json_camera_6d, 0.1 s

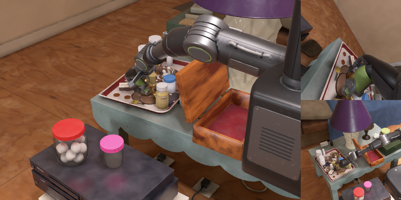R -38 -40 1380, 26 69 68, -63 -41 66, 28, tips 18 21 97, 19 80 97, 6 50 71, -12 46 64, -26 44 58. Camera 1190, -3 -84 -54
{"arm": {"position": [-0.038, -0.040, 1.380], "rotation": [-0.733, 0.599, -0.322, -0.628, -0.414, 0.659], "gripper": 0.028, "thumb": [0.018, 0.021, 0.097], "index": [0.019, 0.080, 0.097], "middle": [0.006, 0.050, 0.071], "ring": [-0.012, 0.046, 0.064], "little": [-0.026, 0.044, 0.058]}}

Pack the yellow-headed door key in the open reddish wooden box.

{"arm": {"position": [-0.037, -0.024, 1.389], "rotation": [-0.730, 0.601, -0.326, -0.634, -0.417, 0.651], "gripper": 0.028, "thumb": [0.018, 0.021, 0.097], "index": [0.019, 0.080, 0.098], "middle": [0.006, 0.050, 0.071], "ring": [-0.012, 0.046, 0.064], "little": [-0.026, 0.044, 0.057]}}
